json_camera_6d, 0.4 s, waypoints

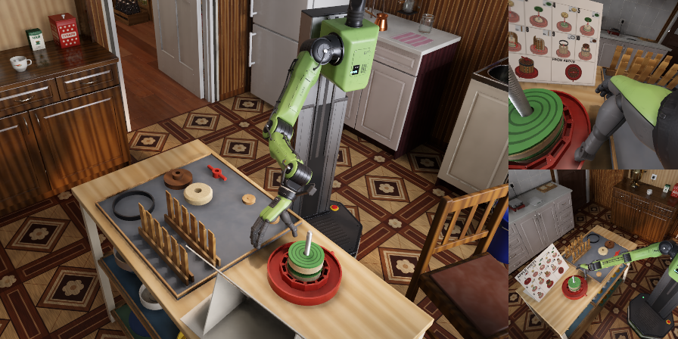R 69 223 1415, 10 96 25, -90 19 -39, 96, tips 15 -20 118, 21 114 120, 4 114 121, -12 115 117. Base. Camera 1093, 3 -80 -59
{"arm": {"position": [0.069, 0.223, 1.415], "rotation": [0.425, 0.190, -0.885, -0.900, 0.194, -0.391], "gripper": 0.096, "thumb": [0.015, -0.020, 0.118], "index": [0.021, 0.114, 0.120], "middle": [0.004, 0.114, 0.121], "ring": [-0.012, 0.115, 0.117]}, "base": [0.000, 0.000, 0.000]}

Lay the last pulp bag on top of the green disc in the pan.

{"arm": {"position": [0.065, 0.219, 1.417], "rotation": [0.424, 0.185, -0.886, -0.900, 0.193, -0.390], "gripper": 0.096, "thumb": [0.015, -0.021, 0.119], "index": [0.021, 0.114, 0.120], "middle": [0.004, 0.115, 0.121], "ring": [-0.012, 0.115, 0.117]}, "base": [-0.077, 0.006, -0.167]}
